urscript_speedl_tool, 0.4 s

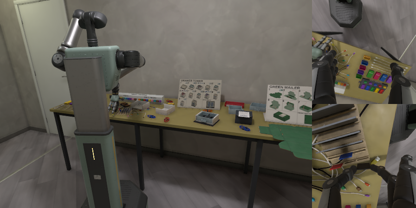R -411 610 1682, -10 99 1, -31 -3 -95, 31, tips 0 -26 145, 23 93 137, 0 22 147, -23 93 137. L -692 323 1638, 0 100 0, -99 0 10, 126, tips 0 76 145, 23 -74 147, 0 -74 147, -23 -74 147. Base. Camera 659, -1 32 95, 100 4 0

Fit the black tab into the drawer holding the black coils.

speedl(in_tool([-0.006, 0.001, -0.053, 0.00, 0.00, 0.00]), a=5) # right
rq_move(223) # right
set_thumb([0.000, 0.000, 0.000]) # right
set_index([0.000, 0.000, 0.000]) # right
set_middle([0.000, 0.000, 0.000]) # right
set_ring([0.000, 0.000, 0.000]) # right
speedl(in_tool([0.000, 0.000, 0.000, 0.00, 0.00, 0.00]), a=5) # left
rq_move(0) # left
set_thumb([0.000, 0.000, 0.000]) # left
set_index([0.000, 0.000, 0.000]) # left
set_middle([0.000, 0.000, 0.000]) # left
set_ring([0.000, 0.000, 0.000]) # left
set_base([0.000, 0.000, 0.000])
